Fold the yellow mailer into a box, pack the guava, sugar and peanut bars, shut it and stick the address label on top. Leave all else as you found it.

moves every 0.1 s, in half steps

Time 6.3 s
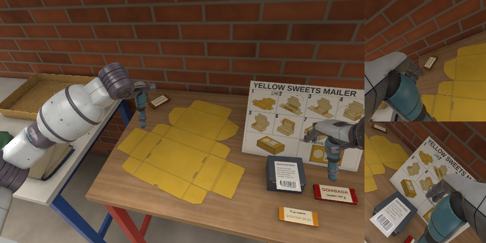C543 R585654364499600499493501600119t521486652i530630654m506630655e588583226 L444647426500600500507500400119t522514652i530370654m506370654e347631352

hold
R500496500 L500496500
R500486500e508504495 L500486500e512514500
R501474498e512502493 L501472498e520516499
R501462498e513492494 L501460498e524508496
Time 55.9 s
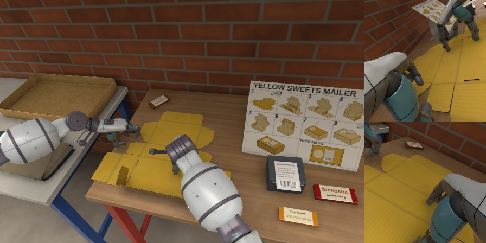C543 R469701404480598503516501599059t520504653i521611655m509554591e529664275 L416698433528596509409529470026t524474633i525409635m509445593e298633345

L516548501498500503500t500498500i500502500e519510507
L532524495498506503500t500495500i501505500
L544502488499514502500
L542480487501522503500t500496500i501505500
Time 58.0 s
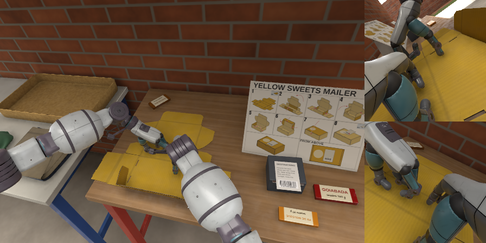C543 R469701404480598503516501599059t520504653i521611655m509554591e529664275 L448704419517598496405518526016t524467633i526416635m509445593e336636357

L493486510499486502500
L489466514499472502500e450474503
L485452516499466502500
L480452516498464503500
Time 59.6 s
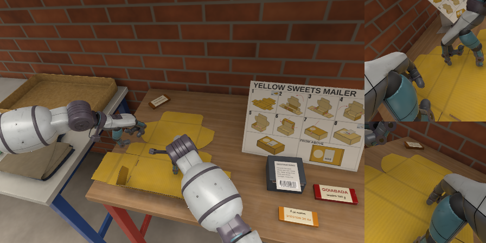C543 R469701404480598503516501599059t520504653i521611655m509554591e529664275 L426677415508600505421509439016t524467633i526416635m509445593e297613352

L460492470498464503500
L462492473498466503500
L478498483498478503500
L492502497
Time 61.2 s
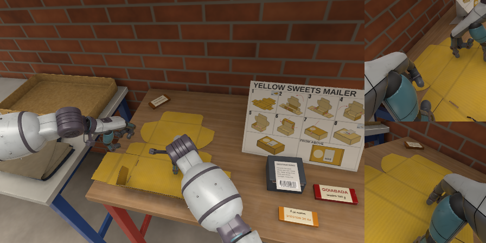C543 R469701404480598503516501599059t520504653i521611655m509554591e529664275 L417677414506600506430508429022t524471633i525412635m509445593e290612348

L471532571503530492500e496490500
R498544496 L474538566503532492500
L483544563504532493500
L495554556504530493500
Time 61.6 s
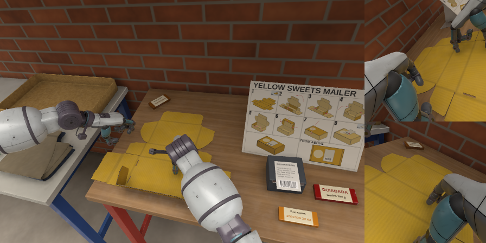C543 R469701404480598503516501599059t520504653i521611655m509554591e529664275 L413683427511599507417513446026t524474633i525409635m509445593e292612349

L504562545504530493500
L504574531504530493500
L502578518503530495500
L501570510502518497500
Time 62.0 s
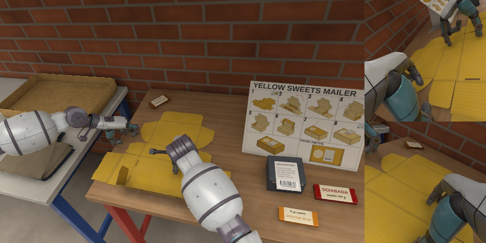C543 R469701404480598503516501599059t520504653i521611655m509554591e529664275 L413696433517598506408518466026t524474633i525409635m509445593e298623349

L501554506501508498500
L501540506e508514498
L502532504
L502522504
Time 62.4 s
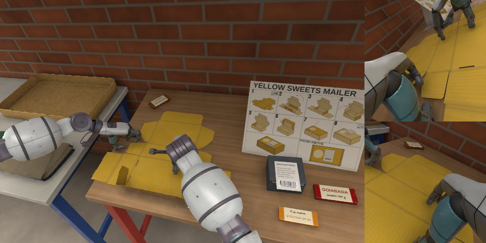C543 R469701404480598503516501599059t520503653i521611655m509554591e529664275 L413704433518598506407520469026t524474633i525409635m509445593e301628349

hold
L501512503
hold
hold
L508512503t500501501
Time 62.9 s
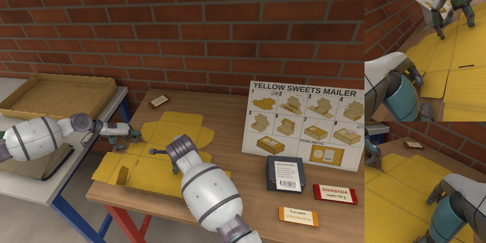C543 R469701404480598503516501599059t520504653i521611655m509554591e529664275 L413705433518598506407519469026t524474633i525409635m509445593e301628349

L513512501
L517510499
L520510499
L520510499t501501502
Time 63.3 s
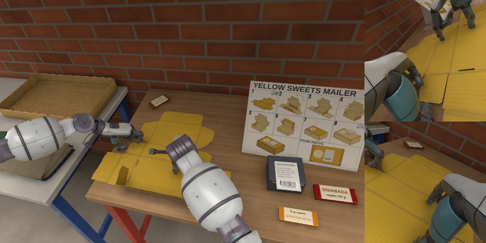C543 R469701404480598502516501599059t520504653i521611655m509554591e529664275 L416705433518598506407519469026t523474633i525409635m509445593e302628350

L517510499
L514512500t502501501
hold
Lt503499500
hold
Lt504499500
Lt504498500
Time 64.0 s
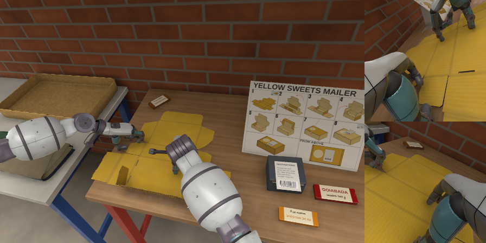C543 R469701404480598502516501599059t520504653i521611655m509554591e529664275 L417704433518598506407519469028t523476634i525409635m509445593e303628350

hold
L510508499t504498500
L510504499500500496500t505497499
L510498499501500491500
L510494499503498485500
L510490499505498482500
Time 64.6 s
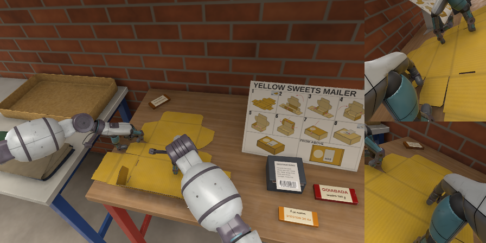C543 R469701404480598503516501599059t519503653i521610655m509554591e529664275 L417703433522597508408524470028t523476634i525409635m509445593e301629348

L510488499505498482500t506496498
L511486498504498486500
L513484499503498488500
L517484496t505496498e493498496
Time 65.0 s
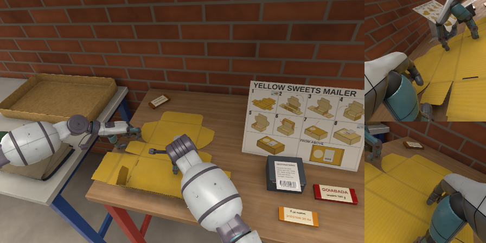C543 R469701404480598503516501599059t519503653i521611655m509554591e529664275 L417699433532594511411534470028t524475633i525409635m509445593e298633345

L518488498500500496500e496492502
L521486497t505496499
L521492497
L523490498t504498501
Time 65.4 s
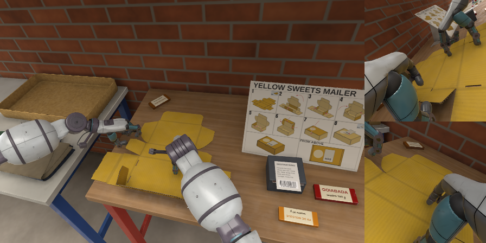C543 R469701404480598503516501599059t519504653i521611655m509554591e529664275 L419694432534593512411536471025t525473631i525409635m509445593e297631345

L523494498498498499500
L528490497t503499502
L535486494
L541486491t502500502
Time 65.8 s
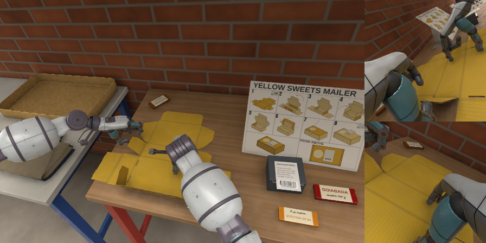C543 R469701404480598502516501599059t520504653i521611655m509554591e529664275 L423689431534593512411536471025t526472632i525409635m509445593e298628347

L544490490t502500503
L543496492t501501503
L545502493t501502503e519490515
L546508492t500504503
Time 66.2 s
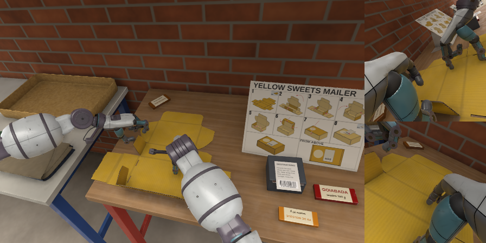C543 R469701404480598502516501599058t520504653i521611655m509554591e529664275 L430686429534593511411536470023t527470632i525409635m509445593e301626350

L543510492t499505503
L527514496
Lt498506502
L504508505
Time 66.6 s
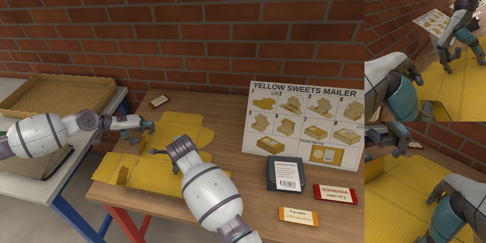C543 R469701404479598503516501599059t520504653i521611655m509554591e529664275 L436686427534593511411536470027t525475635i525409635m509445593e304625351

hold
hold
Lt499500499
L506510502498508503500t499501500i500503500
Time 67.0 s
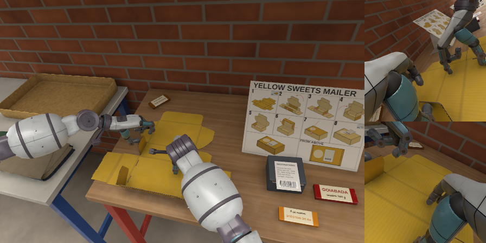C543 R469701404480598503516501599059t520504653i521611655m509554591e529664275 L436686427534593512412536470029t524477635i525409635m509445593e303625351

L514518497497522508500i501505500
L522524492498532511500i501505500
L524528489498538511500t501499499i500500499
L521526490498538511500t501495499i500502499m500500499e557512518
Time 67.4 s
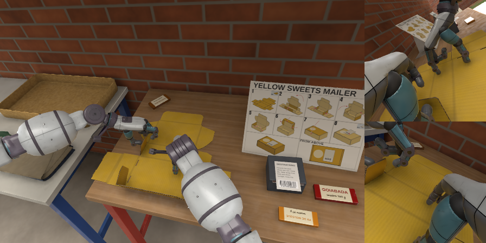C543 R469701404480598503516501599059t520504653i521611655m509554591e529664275 L440690424530595504405530492027t523477634i525413634m509445593e311629353

L520526491498538511500m500500497e559506519
L520528491498536511500t500496499e564502520
L525536490499536513500t500496499i500503500m500500497
L529540492500532514500
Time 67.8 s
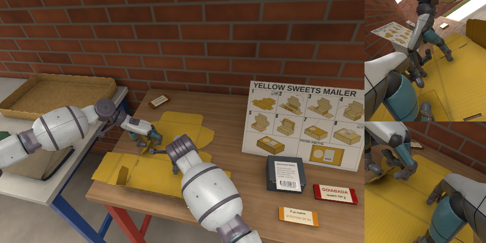C543 R469701404480598503516501599059t520503653i521611655m509554591e529664275 L443695421522597497404523517020t524471633i526417634m509445589e324631357

L533548490501526513500t500497499i500503500
L528550494501516510500t500497499i500503500
L520548499t500497500m500500499
L511536502t500496500i500502500m500500498
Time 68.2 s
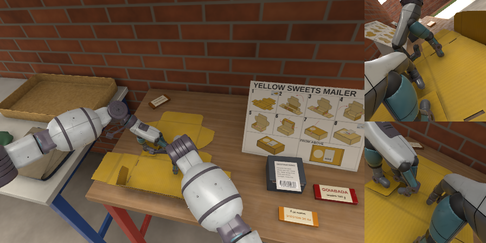C543 R469701404480598503516501599059t520504653i521611655m509554591e529664275 L448703419517598496405517526014t524467631i526420634m509445588e335633358

L503522502t500499501i499496501m500500504
hold
L506518502t500501503m500500504
Lt501502503i500499500
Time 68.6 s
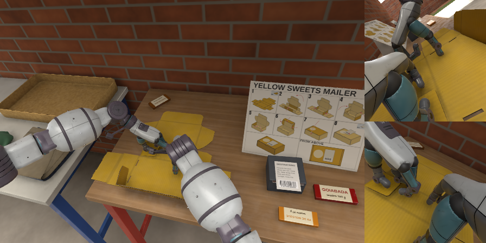C543 R469701404480598502516501599058t520504653i521611655m509554591e529664275 L447703419516599496405517526015t524466632i525416635m509445592e335633358

Lt500502503
L501508503t500502503
L491486506t500503503e483488504
L479468510t501503503e473478504
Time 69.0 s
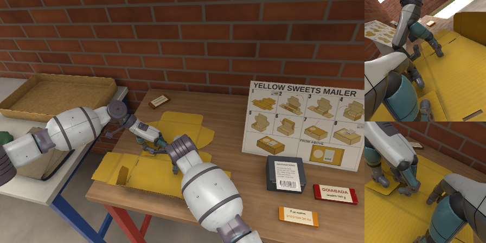C543 R469701404479598503516501599059t520504653i521611655m509554591e529664275 L446701419516599496405517526017t524468634i526416635m509445593e334632358

L469454515e466474504
L464460515e468480501
L461470516t500499499e469484499
L460480517t500499498e472486499
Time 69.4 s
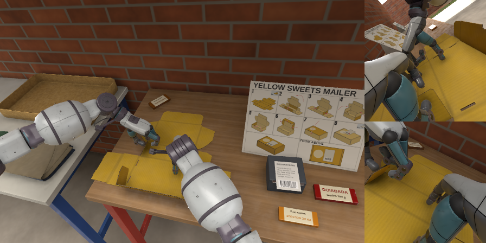C543 R469701404480598503516501599059t520504653i521611655m509554591e529664275 L439692422517599496405517526017t524468635i526416635m509445593e327628359

L464490515
L470498514t500499499
L478502512
L482504510
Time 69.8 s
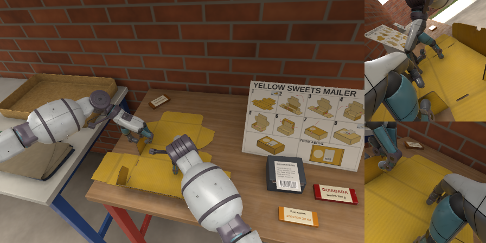C543 R469701404480598503516501599059t520504653i521611655m509554591e529664275 L433690423517598496405517526016t524467633i526416635m509445593e323626358

L483506508
L485500509497494501500
L488488507499480502500
L491478506498468503500
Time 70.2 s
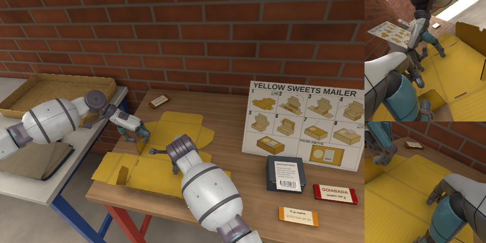C543 R469701404480598503516501599059t520503653i521610655m509554591e529664275 L430688424516599497403517517016t524467633i526416635m509445593e319626357

L492474505498464503500e446470491
L492476502498464503500e448466492
L490478501501464503500e449466491
L489482498499464502500e451468487
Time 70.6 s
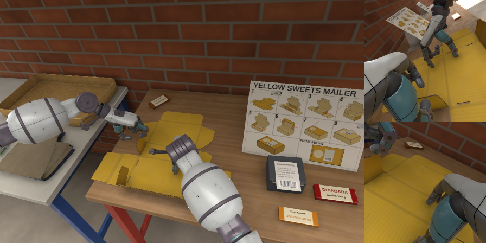C543 R469701404479598503516501599059t520503653i521611655m509554591e529664275 L427682424514599500401514492016t524467633i526416635m509445593e309619356

L490484493499464502500
L490490489498464503500
L491492485498464503500
L489496481498464503500
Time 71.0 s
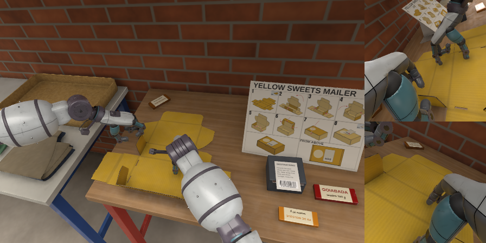C543 R469701404479598503516501599059t520503653i521611655m509554591e529664275 L425679420511599502407512466016t524467633i526416635m509445593e300612353

L490496479501466503500
L490496479501466503500
L490494479498464503500e475480491
L488496478498464503500
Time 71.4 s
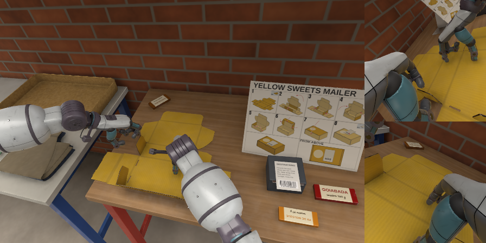C543 R469701404480598503516501599059t520503653i521611655m509554591e529664275 L422677415509600505418510444016t524467633i526416635m509445593e294608351

L490496479498464503500
L487496480498464503500
L487496480498464503500
L491498485498472503500
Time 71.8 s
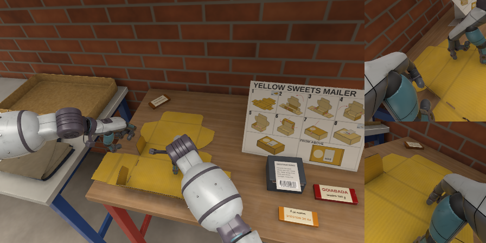C543 R469701404480598503516501599059t520503653i521611655m509554591e529664275 L419675410506600505434508425016t524467633i526416635m509445593e291608349

L497502493499486502500
hold
L501506506
L501506506499500502500
hold
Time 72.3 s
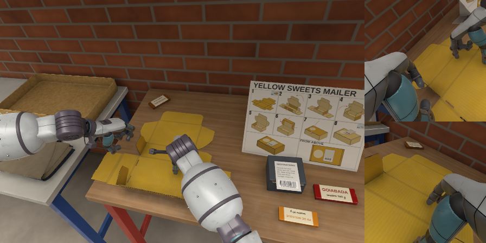C543 R469701404480598503516501599059t520504653i521611655m509554591e529664275 L418675409505600506437507423016t524467633i526416635m509445593e290609349

hold
Lt500501501i500499502
Lt500507509i497490512
Lt500522519i496473519
Lt499535517i497464514
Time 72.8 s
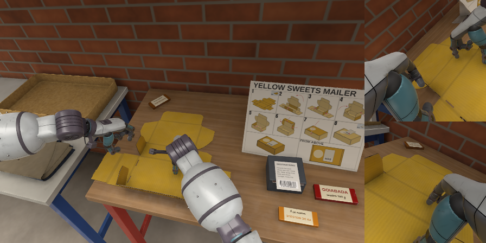C543 R469701404480598503516501599059t520504653i521611655m509554591e529664275 L418675409505600505437507423033t524477645i522402649m509445593e291609349

Lt499532509i499470504
Lt498522500i500487499
Li500494498
Lt498506498
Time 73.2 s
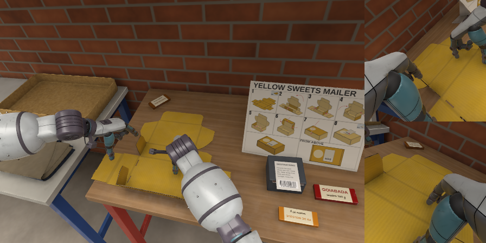C543 R469701404480598503516501599059t520504653i521611655m509554591e529664275 L418675409505600505437507423081t522511653i521373653m509445593e291609349

hold
hold
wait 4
L510502499499496502500t500492501i500510502
R497542498 L520500491499492502500t500489501i500512502
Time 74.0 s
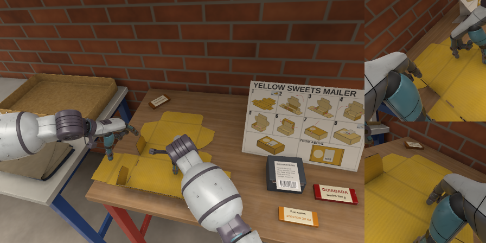C543 R469701404480598503516501599059t520504653i521611655m509554591e529664275 L419675409504600505437507422082t521512652i521374653m509445593e291609349

R497526498 L526498486497490501500t500487501i500511501
R498508496 L525498487496490502500i500507501e525498514
R497490498 L524498489496490502500t500493500i500507500e522492514
R499470497t502504500i501493500 L524496485496490502500t500493500i500506500e525496514
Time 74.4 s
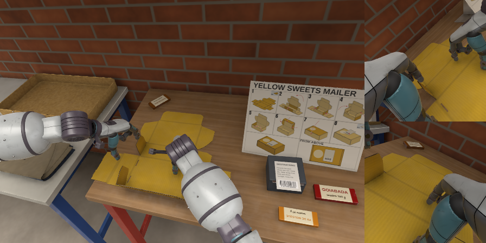C543 R469701404480598502517501599059t521504653i521612655m509554591e530664275 L424674406503600504443505418062t521498653i521387655m509445593e295609351

R509446489t501515500i501483500m500500498 L523496479496490502500t500493500i500505500
R520432480t501520499i502479499m500500496 L520494480498490503500i500504500
R526432474t500498500i500506500m500500502 L522496481498490503500t501486500i501514500m500500498
R528434475t500494500i499510500m500500504 L524498482498490503500t500497500i500503500m500500501
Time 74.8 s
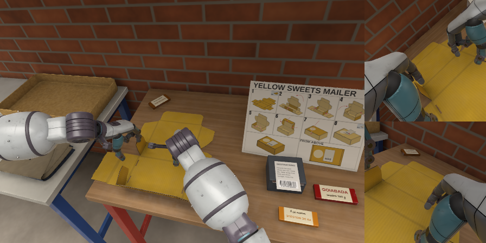C543 R472688401480598504517500599037t522519653i523597655m509554589e534660273 L428672402501600502449502414048t521489653i522396655m509445592e300610354

R527434477t500494498i499506496 L523498484496490502500t500497500i500502500m500500501
R526438471500498500500t500504491i499496494e536470485 L521502483496492502500t500495500i500506500m500500499
R519458441503494495500i500496494e545476456 L516520486t500488499i501514499m500501496
R516480408509488489500i501496492e555484422 L512540489500498500500t500499500i500501500m500500501
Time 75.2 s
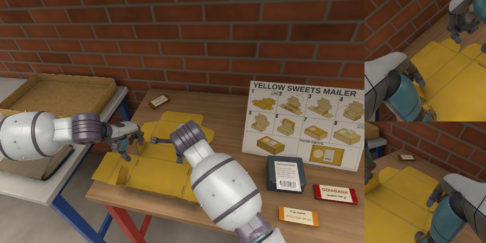C543 R477675394481598505515498599040t522517646i521600649m509554593e542654269 L432673399500600500454500411035t522481653i522405654m509446591e305611356

R513496392512486489500t501503494i502496492 L509550489t500503500m500500502
R514502390512484489500t502506490i502496492 L508550491e510522499
R513506392512484489500t502506490i502496492 L507550493
R513510392512484489500t500504499i500496499m500500499 L506552494
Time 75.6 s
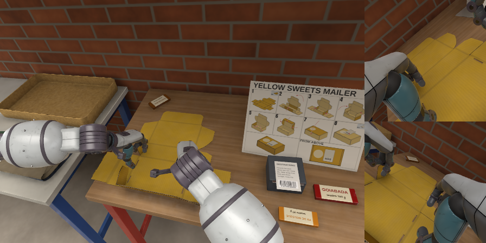C543 R481675372489598513505487599031t524523636i524594638m509554593e553651248 L434683397500600500454500411040t521484653i522401655m509446593e307616356

R512518393513484487500t500509500i501491498m500500497 L507552493
R510528399513484487500t500501497i500498497m500500501 L509550494
R501560425512486489500t500500499i500500499m500500501e523476410 L506548494
R497590457508488491500t500498498i500503499m500500502e502502437 L502548497e507518497
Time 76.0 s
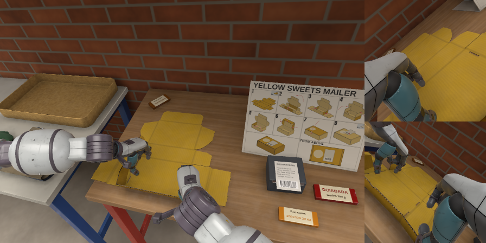C543 R483680353496597522493477597026t524526635i525590636m509554592e560645226 L436693395500600500454500411040t521484653i522401655m509446593e309621355

R502604501503492495500i500501499e484528473 L499544502
R509594530501496498500e478538498 L499538502
R509560530e486526507 L499530502
R505524515502500501500 L500524500
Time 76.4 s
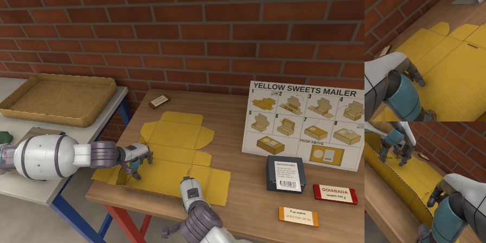C543 R484698355497597524488476596026t524526634i525591635m509554593e557651223 L436700396501600500454501411040t521484653i522402654m509446593e310624354

R506498523506500502500 L499524497
R511498543511498502500 L499530497499500502500
R512500558511490502500 L498532499t500500501
R508502558506480502500
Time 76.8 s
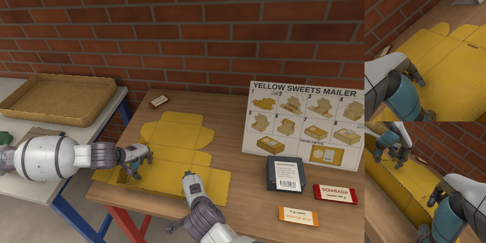C543 R485697362495595529486470594026t524526634i525591635m509554593e556652226 L436700396501600501454501411039t521483653i521401654m509446593e310625354

R503502554503472499500 Lt501500501
R496502550502466501500
R488502547500464500500t500500499
R481500547499464502500 Li500498501
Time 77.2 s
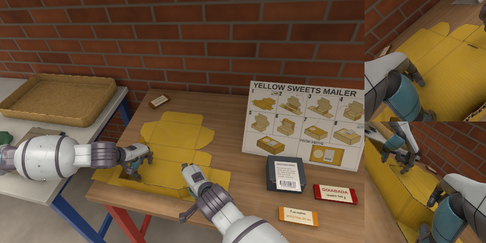C543 R484698372490595529465469589026t524526634i525591635m509554593e559645236 L436700396501600500454500411039t521483653i521401654m509446593e310625354

R473500545499464502500
R468500542499464502500 Li501498501
R459502533499464502500e498468565
R455502526499464502500t501500500e493478562 Lt502500501
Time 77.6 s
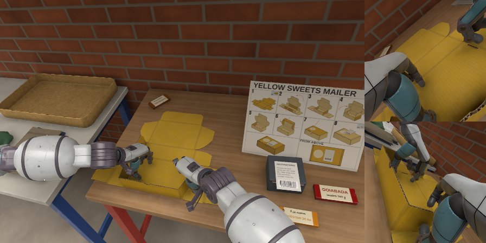C543 R477698379483595525444469577028t524525633i525591635m509555594e559638249 L436700396501600501454501411039t521483653i521402655m509446593e310625354

R449504517499464502500e487492553 Li501497500
R445510507499464502500m500499499e482508546
R444514495499464502500t501502499
R444518483499466502500m500499499
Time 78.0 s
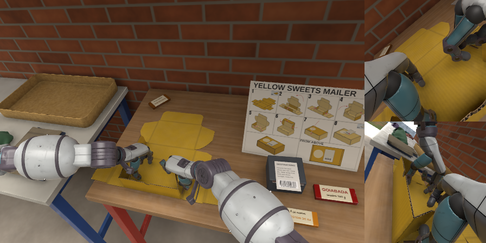C543 R466699380476595520426469560027t524526633i525591635m509554593e556639259 L436700396501600500454500411039t521483654i521401654m509446593e310625354

R448514474500470500500
R453514470500476500500
R464512472499486502500 Lt502500500
R475510477 Li501497501
